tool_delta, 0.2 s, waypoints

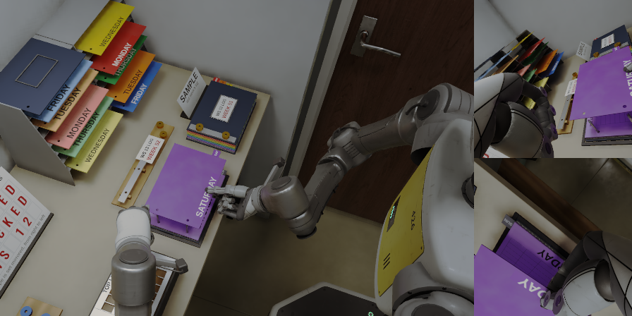R 13 1045 614, -94 14 31, 15 99 1, 0, tips 18 45 134, 18 55 135, 7 48 67, -11 47 60. L -135 968 459, -5 96 26, 20 27 -94, 0, tips 25 -66 94, 24 -59 109, 6 -43 69, -11 -41 63. Base. Camera 1128, 6 82 57, 100 -8 0

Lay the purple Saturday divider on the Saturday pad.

R500506501500500500501t506543474i510457471m500500500r500500500 L500500500t499500508i499508465m500500500r500500500 B500500500
